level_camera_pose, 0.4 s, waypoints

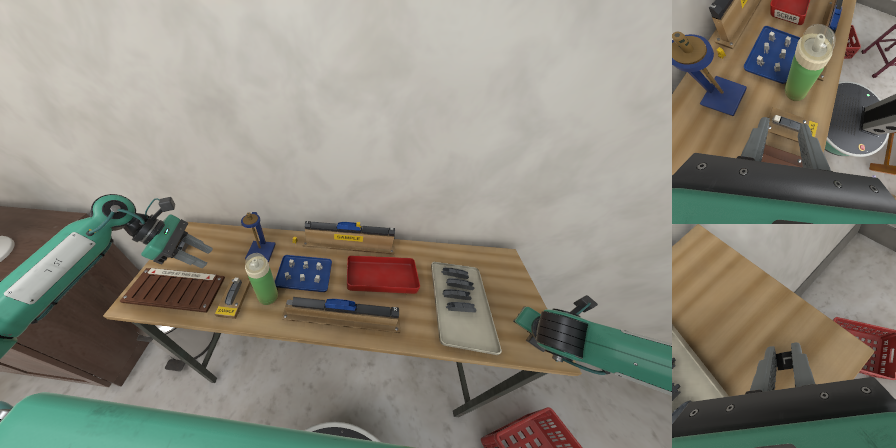R 523 646 272, 44 81 39, 68 -2 -73, 20. L -350 513 408, 64 77 4, 6 0 -100, 38. Base. Camera 680, 0 70 72, 100 0 0
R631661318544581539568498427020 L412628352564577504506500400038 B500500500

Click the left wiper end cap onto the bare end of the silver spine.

R599638323520581554594499466000
